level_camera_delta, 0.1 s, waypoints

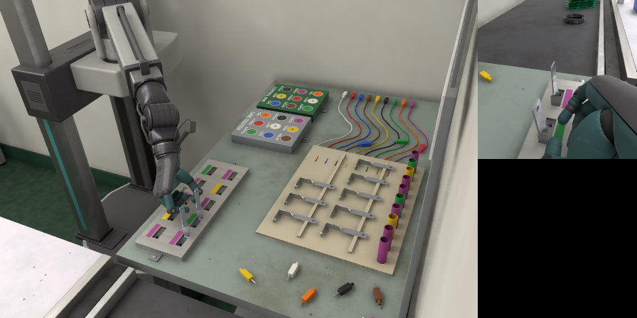R -155 680 780, 56 80 -22, -50 11 -86, 4, tips 18 31 104, 18 65 105, 6 36 86, -9 32 79, -18 32 70. Base. Camera 1517, -4 57 82, 100 7 0

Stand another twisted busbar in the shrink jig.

R500470501500500500499t500500500i500500500m500500500r500500500l500500501 B500501500
